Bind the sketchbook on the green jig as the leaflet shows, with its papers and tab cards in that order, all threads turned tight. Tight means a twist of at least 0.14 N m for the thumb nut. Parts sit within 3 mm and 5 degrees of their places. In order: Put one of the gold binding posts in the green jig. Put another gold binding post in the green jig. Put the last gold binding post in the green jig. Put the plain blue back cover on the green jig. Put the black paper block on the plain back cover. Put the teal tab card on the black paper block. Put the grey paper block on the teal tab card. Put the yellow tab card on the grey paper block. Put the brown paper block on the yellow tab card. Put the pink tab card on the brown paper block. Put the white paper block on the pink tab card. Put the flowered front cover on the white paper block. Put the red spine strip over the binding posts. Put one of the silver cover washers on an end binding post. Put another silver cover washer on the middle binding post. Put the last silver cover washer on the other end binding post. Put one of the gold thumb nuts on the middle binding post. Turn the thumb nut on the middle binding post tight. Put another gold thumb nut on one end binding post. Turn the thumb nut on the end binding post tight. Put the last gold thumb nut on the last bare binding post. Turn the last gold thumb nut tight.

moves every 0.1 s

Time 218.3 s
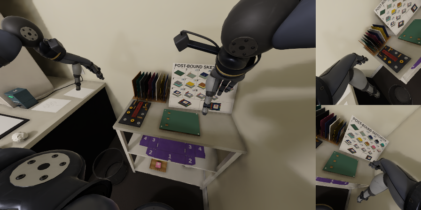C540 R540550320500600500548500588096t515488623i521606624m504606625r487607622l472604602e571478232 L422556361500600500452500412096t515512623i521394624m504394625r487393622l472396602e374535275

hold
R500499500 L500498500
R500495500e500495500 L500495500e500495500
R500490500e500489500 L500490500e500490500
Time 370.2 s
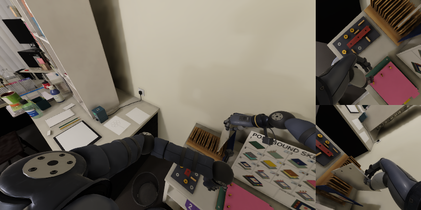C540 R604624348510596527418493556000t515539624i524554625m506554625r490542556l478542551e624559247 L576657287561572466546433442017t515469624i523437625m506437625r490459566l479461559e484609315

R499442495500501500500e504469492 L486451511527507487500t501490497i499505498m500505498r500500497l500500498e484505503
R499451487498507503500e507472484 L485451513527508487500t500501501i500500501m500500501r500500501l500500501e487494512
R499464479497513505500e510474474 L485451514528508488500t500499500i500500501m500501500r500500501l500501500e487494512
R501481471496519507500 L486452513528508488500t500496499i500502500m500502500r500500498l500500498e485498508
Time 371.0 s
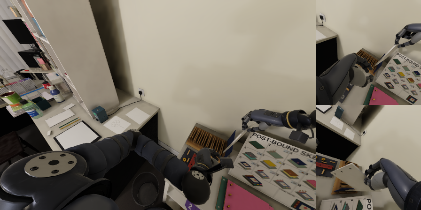C540 R603598328505599516448489584000t515539624i524554625m506554625r490542556l478542551e631539223 L564615299582557503511488401013t515467624i524439625m506439625r490460566l479461559e469610321

R493501459495523509500 L495485505510502496500
R491501460495522508500 L498493502505501498500t500501500
R491501463495520507500
R493500473496514506500e502508475
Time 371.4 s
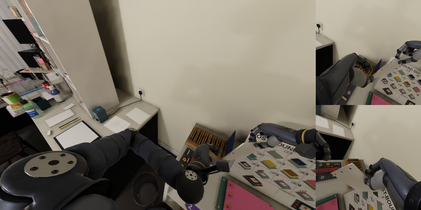C540 R600599311497600509480491597000t515539624i524554625m506554625r490542556l478542551e632537207 L562609301585552507508500400015t515468624i524438625m506438625r490460566l479461560e467609323

R495500484497509504500e502510485
R498501493
hold
R500499500500500500500
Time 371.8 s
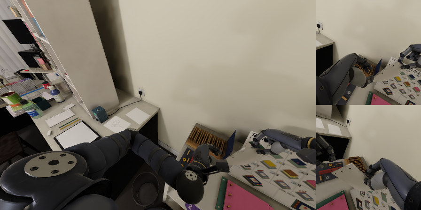C540 R598599304493600506491493599000t515539624i524554625m506554625r490542556l478542551e632539203 L562609301585552507508500400016t515469624i524438625m506438625r490460566l479461560e466609322

hold
hold
L507503500500499500500
L514507500500498500500
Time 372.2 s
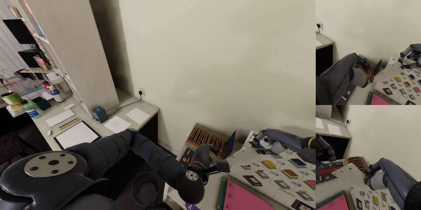C540 R598599304493600506492493599000t515539624i524554625m506554625r490542556l478542551e632539203 L563610301585552507508500400016t515469624i524438625m506438625r490460566l479461560e467610322

L518510499
R500500500 L520511499500499501500
L517510500e514500495
L513507501500499500500e509499498
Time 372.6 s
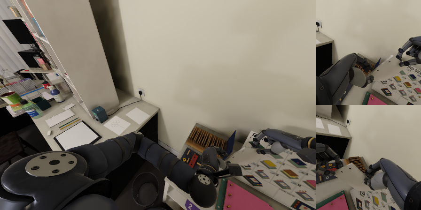C540 R598599304493600506491493599000t515539624i524554625m506554625r490542556l478542551e632539203 L571615301585553509511500401016t515469624i524438625m506438625r490460566l479461560e473611319

L506504501
hold
hold
L500499500t500496500i500504500m500504500
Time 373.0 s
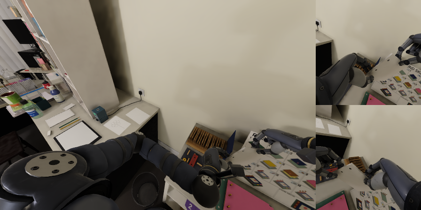C540 R598599304493600506491493599000t515539624i524554625m506554625r490542556l478542551e632539203 L573616301585552509511500401016t515469624i524438625m506438625r490460566l479461560e474611318

Lt500495500i500505500m500505500
Lt500495500i500505500m500505500
Lt500495500i500506500m500505500
Lt500496500i500505500m500505500
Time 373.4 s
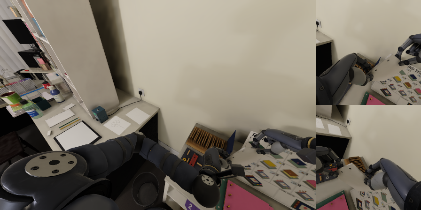C540 R598599304493600506491493599000t515539624i524554625m506554625r490542556l478542551e632539203 L573616301585552509511500401005t515463624i524444626m506444625r490460566l479461560e474611318

Lt500496500i499506500m500505500
Lt500496499i499503499m500502499
Lt501487495i498506497m500505497r500500498l500500498
Lt502478491i497509496m499508495r500500497l501500497
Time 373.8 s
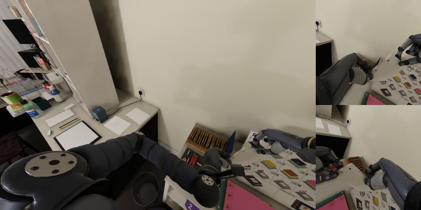C540 R598599304493600506491493599000t515539624i524554625m506554625r490542556l478542551e632539203 L573616301585552509511500401002t515463625i524446626m506446626r490460566l479461560e474611318

Lt503477490i497511495m499509495
Li497512495m499510494r500500497l501499497
Lr500500497
Ll500500498
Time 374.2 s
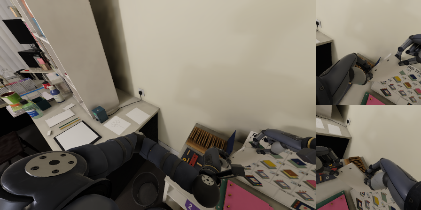C540 R598599304493600506492493599000t515539624i524554625m506554625r490542556l478542551e632539203 L573616301585552509511500401000t515461624i523446626m506446625r490460562l479460555e474611318

Lm499510495r500500497l500500498
hold
Lt502478491r500499497l500499498
L500500498497499499500
R500500500t501513495i498492497m500494497r500501500 L500499495494498498500
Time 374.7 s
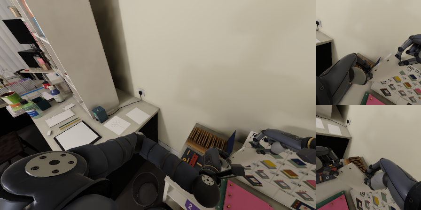C540 R598599304493600506492493599000t515539624i524554625m506554625r490542556l478542551e632539203 L573616301585552509512498401000t515461624i523446626m506446625r490459558l478460553e475611318

Rt500504499i499497499m500498499 L501498492492496498500r500499498l500499498
Rt500499500i500501500m500501500r500499500 L502497491490495497500
Rt500498500i500502500m499502500r500499500 L502497491488495497500
Rt501497500i500504500m500503500 L502497491488495497500r500499499
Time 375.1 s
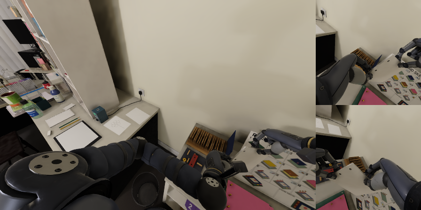C540 R598599304493600506491493599003t514537624i525555625m506556625r490542556l478542551e632539203 L574615298586550507518483403000t514461624i523446626m506446625r490458556l478459551e477615313

Rt501496500i500505500m500504500 L502497490489495497500
Rt500495500i500506500m500505500r500500503l500499504 L502497491489495497500e505515478
Rr500499503l500499503 L502497491488495497500e504515476
Ri499503500r500499507l501498506 L501497491488495496500e506509482
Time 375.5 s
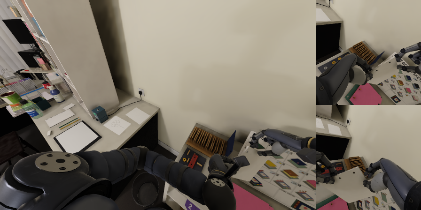C540 R598599304493600506491493599014t515532624i524561625m506561625r490541559l478541553e632539203 L575613293588547505524465409000t515461624i523446626m506447624r490458556l478459551e480620304

Rl500500503 L501496491489495496500e508502492
Rl500501503 L501497490489495497500e509498498
Rr500500502l500500502 L501499488488495497500e509496499
Rr500500502 L501504485487496497500e507498498
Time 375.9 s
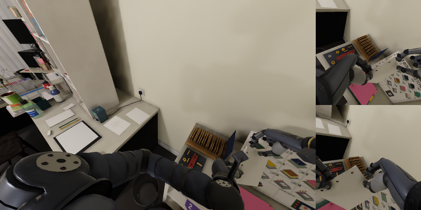C540 R598599304493600506491493599016t515531624i523562625m506562625r490540564l478541557e632539203 L576612289590544504529448419000t515461624i523446626m506447624r490458556l478459551e484620302

Rr500500502 L502514485486499497500e497502499
Rl501500501 L503523488485503497500m500508496r499499500e484511492
R499506500500498499500r500500501l501500501 L503529495484507496500
R498513501499495499500 L504531502485509495500
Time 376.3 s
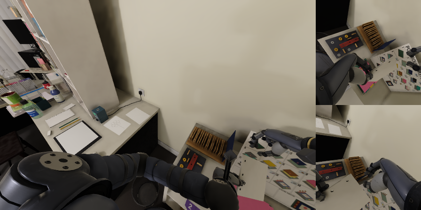C540 R598600304493600506490493599016t515531624i523562625m506562625r490540566l479540559e632540203 L577621283592539492523430432000t515461624i523446626m507447624r490457556l478459551e478624299

R498519502499492499500l500499501 L505532505486510495500
R499524502499490498500 L506531504485511496500e473504506
R498527501499489498500 L506529502484511496500e478502507
R498526502499489498500 L506525500484510495500e482501505
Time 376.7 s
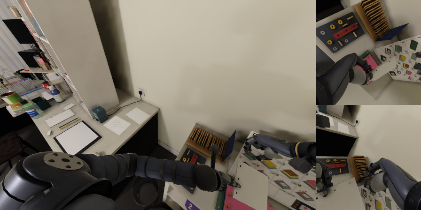C540 R598610305495600503476495597016t515531624i523562625m506562625r490540566l478539560e633542207 L580634283591529470510415448000t515462624i523446626m507447624r490457556l478459551e466626301

R498525502500489498500 L505522498484509495500e486500504
R497525501500489498500 L505520497484508496500e490499504
R498526501499489499500 L505520497484508496500
R498526501499489499500 L505520496484508496500
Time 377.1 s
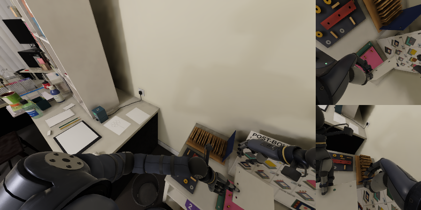C540 R597621305497600502460497592016t515531624i523562625m506562625r490540566l478539560e633546213 L583643281587513453499405470000t515462624i523446626m507447624r490457556l478459551e462626302

R498526502499489498500 L505519496484508496500
R498525502499489498500e499509516 L505519496484508496500
R498521501500491498500 L505521496484508496500
R499515501500493499500 L505523495484508497500
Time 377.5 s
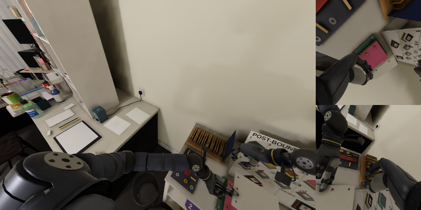C540 R596632306500600500446500584016t515531624i523562625m506562625r490540566l478539560e633550218 L585651279581496442491401495000t515462624i523446626m507447624r490457556l478459551e463626302

R499507500 L504526496488506497500
R500502499 L503529497493503498500
L501527498t502476490m499507497
L499520499
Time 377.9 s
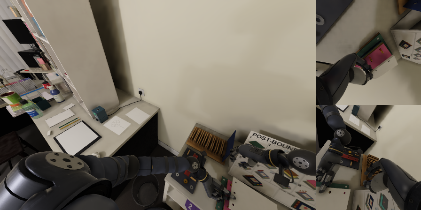C540 R596634306500600500443500582016t515531624i523562625m506562625r490540566l478539560e633552219 L586663278578486439488401508000t515462624i523446626m507447624r490457556l478459551e467628298

L499511500
hold
hold
hold
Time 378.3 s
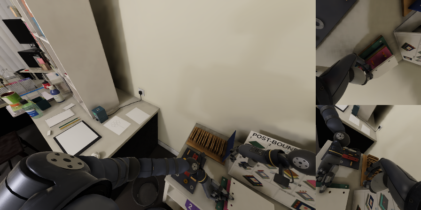C540 R596634306500600500443500582016t515531624i523562625m506562625r490540566l478539560e633552219 L586666278578486439489401508000t515462624i523446626m507447625r490457556l478459551e468628296

hold
L500501500502500500500
L501502501505500502500
L501501500508500507500
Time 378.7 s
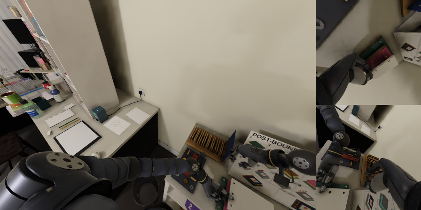C540 R596634306500600500443500582016t515531624i523562625m506562625r490540566l478539560e633552219 L586667278578490438490401504000t515462624i523446626m507447625r490457556l478459551e468628297

L500499500509500512500
L500498500510500515500
L500498500511500515500e514486516
L500498499511500515500
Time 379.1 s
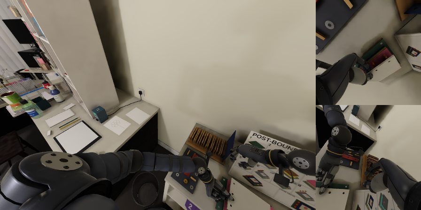C540 R596634306500600500443500582016t515531624i523562625m506562625r490540566l478539560e633552219 L586667278578515439511401489000t515461624i523446626m507447625r490457556l478459551e472623304

L501499500510500515500
L501499500508500512500
L500499500506500508500
Lt502478490i498512495m498510495
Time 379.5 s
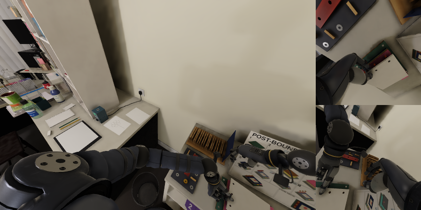C540 R596634306500600500443500582016t515531624i523562625m506562625r490540566l478539560e633552219 L586668278573536442528407477000t515460624i523446626m507446625r490457556l478459551e478619306

L500500500501500501500
hold
Lt502479491m500509496
R501500501500499499500
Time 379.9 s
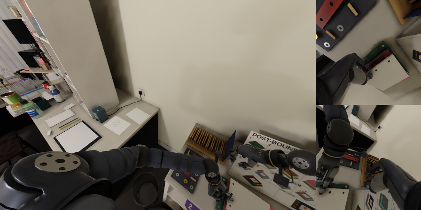C540 R596634306500600500443500582016t515531624i523562625m506562625r490540566l478539560e633552219 L586668278573537442529407476000t514460624i524445626m505445626r490457556l478459551e479619306

R504500507501498498500t501504499i500498499m500498499r500500499l501500499 L500501500
R508500514501495497500t500501500i500498500m500499500r501500500l501500500 L500503500501500501500
R515501524502491495500t501505499i500498499m500498499r500500499l500500499 L501504499502500503500
R522502533504487493500t501509497i499496499m500496498r500500497l500500498 L501504499503500505500
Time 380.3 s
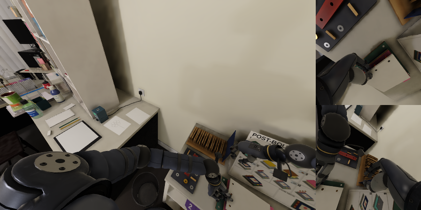C540 R600634312505600502437501578012t515534624i523560625m506561625r491540566l479539559e632554224 L586669278572540443531408475000t514460624i524445626m506445626r490457556l478459551e480619306

R525502537504486491500t501513496i499494498m500493497 L501503499506500508500t502480491m500511495
R526502538504486491500t500498501i500501501m500501501r500500501l500500501e491510532 L501501500508500510500e520486506
R524504539504487492500t500499501i500501501m500500501r500500501l501500500e488512533 L501500500507500509500
R520507537504489493500t499490503i501504501m500505502r500500502l500500502e486514533 L501500500505500507500e516487505
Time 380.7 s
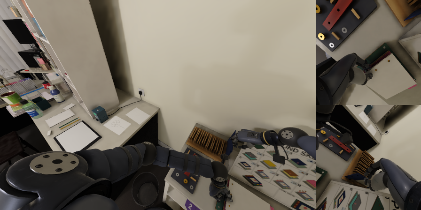C540 R612636329515598510423506563005t516539623i523559625m506558624r490540565l479539558e628559238 L586670278566553447542415467000t514459623i524445626m507445626r490457556l478459551e487615307

R512509528502494496500i501502501r500500501 L500500500503500504500t502481492m498512494
R506508518
R502505508
hold
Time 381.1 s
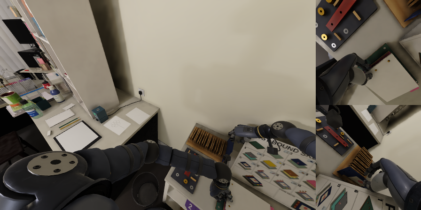C540 R615639338518598512419507559013t515533624i524561626m506561625r490540566l478539560e624564246 L586670278564557448544418465000t514459623i524444626m505445627r490457556l478459551e489613308

R500500500
hold
Lt502486495i498511496m500509496
R499502500502500498500 Lt501495499i499504499m500503499
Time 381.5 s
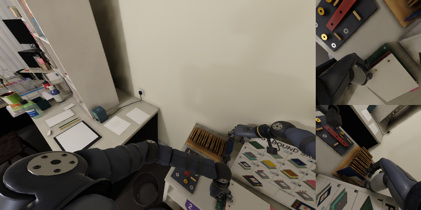C540 R615639338519597513420507559013t515533624i524561626m506561625r490540566l478539560e624564246 L586670278564557448544418465000t514460624i524444626m505445627r490457556l478459551e489613308

R499504499503500497500 L501499499t500501500i500499500m500499500
R499508498504500496500 L501498499501500501500t500502500i500498500m500498500
R498512499505500496500 L500497499502500502500t500503499i500497499m500497499
R498512499 L498497501503500503500t500504499i500496499m500496499
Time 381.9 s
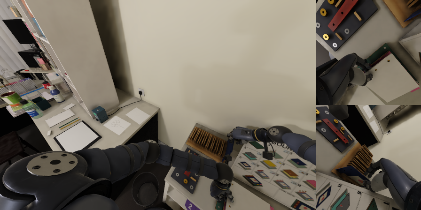C540 R614643338524595519420508559013t515533624i524561626m506561625r490540566l478539560e625565244 L586670278563559449546419463006t514463623i524441626m505442627r490457556l478459551e490612308

R499510500t500504500i500495499m500496500 L495497503504500504500t501509500i500492499m500492499r500502503l500501504
R500506501i500494499 L493498504504500505500t501507501i500494500m501494499r500501503l500501503
R499502500t500504500i500494500m500496500 L493498504503500505500i500497500m501497499r500502506l501502506
Rt500504500i500496500m500495500 L496499502503500504500i500501500l501500503
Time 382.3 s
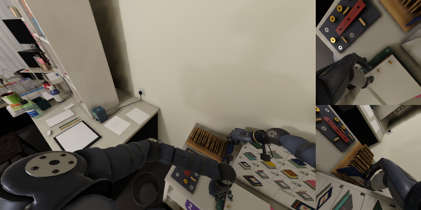C540 R614646338524595519420508559005t515536624i524555625m506557625r490540566l478539560e624567244 L584669279559565452551424459020t515470624i524435626m505435625r490458560l478460554e491611309

Rt500504500i500496500 L498501500503500503500m501501500l500500503
Rt500504500i500496500m500495500 L500505500502500503500r500500502l500500502
Rt500502499i499498499m500499499 L502508500501500502500r500500502
Rt501509497i498495498m500497498r500500498l501500498 L502508499
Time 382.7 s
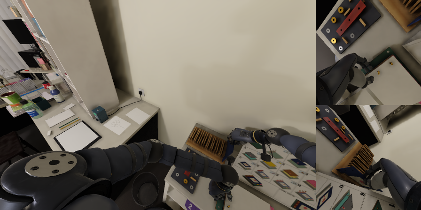C540 R614645338524595519420508559000t515538625i524553626m506553625r490540566l478539560e624567244 L584671280556569454554428457019t515470624i524436626m506436625r490459564l478460558e493610308

Rt502516493i497493496m500494496r500500497 L502508499r500500502l501500501
Rt502518493i498492497l501501497 L502507500l501500501
Ri498491496m499493496r500500497l501500497 L503505500
Rr500500497
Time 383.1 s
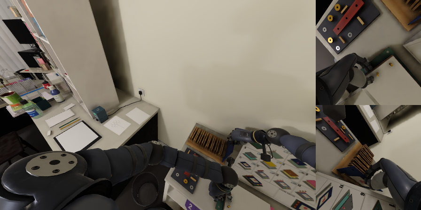C540 R614646338524595519420508559000t515540624i524553625m506553624r490540562l479539556e624567244 L585674279556569454554428457019t515470624i524436626m506437625r490459565l479461559e494611306

Rr500500497l500500498
Rr500500497l500500498
Lm500499500
R499498500m500493497r500501497l500501498
R498492501 L496495503
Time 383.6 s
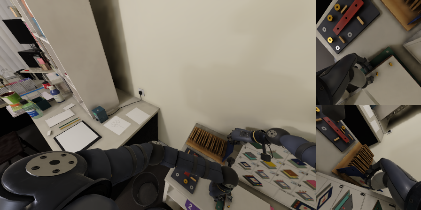C540 R614645338524595519420508559000t515540624i524553625m506553624r491540559l479540553e624567244 L585674279556569454554428457019t515470624i524436626m506437625r490459565l479461559e495611306

R497483503e501487501 L491489506501500500500
R494471504r499501499l500501499e502480501 L485479510503501499500
R493460504501499500500e504478497 L481472514506502497500i500501500e481492525
R495450501502499503500e506478490 L482466513512503493500t501496499i499503499m500502499e480492523
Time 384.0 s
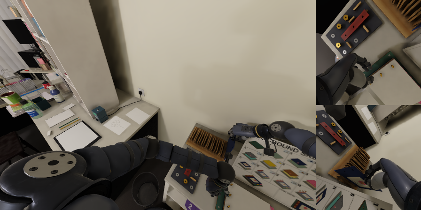C540 R612633339524595520420508559000t515540624i524552625m507553625r490541557l478541552e625559244 L579666284557570457552429453019t515470624i524436626m506436625r490459565l479461559e488609313

R498443498503498505500r500501499l500501499e507479486 L485463510518504490500t500498500i500502500m500502500e479500513
R500440496504498506500e506480485 L487461509522505488500t500495499i499503499m500503499e478509503
R499442493504499506500e506482483 L487459510524505486500t501491498i499505499m500505499r500500497l500500498e478514497
R490450484502505507500e508481475 L486458511525505486500t500502500i500499500m500499500r500501501l500500501e478516494
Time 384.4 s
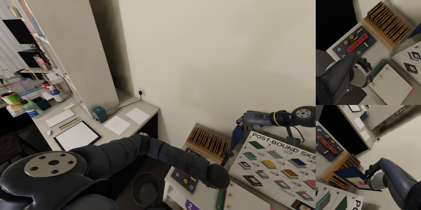C540 R611608338515595526418498558000t515540624i524552625m507553625r490542556l478542551e628550237 L573649289567570475536440429011t515465623i523440625m506439624r490459565l479460559e479611316

R481462474500512509500e509479467 L486459512525504486500t500504501m500499501e479515494
R476479467498518509500 L486460511524504486500r500500502l500500501e479511497
R475493463496522509500 L486459511525505486500e479506500
R479500464495523509500 L487460512525505486500e477507499
